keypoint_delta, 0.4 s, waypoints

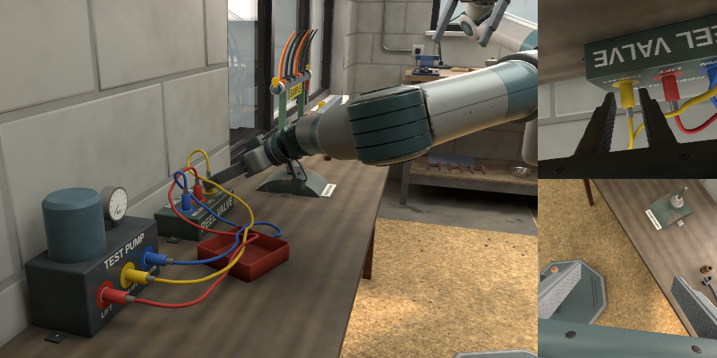R 491 57 1348, -42 86 -28, -57 -1 82, 128. L -122 361 1088, -79 50 35, -41 0 -91, 33. Camera 438, 0 31 95, 100 -1 0

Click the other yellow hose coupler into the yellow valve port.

R501500500499500500499500500 L538448484510517493509519493
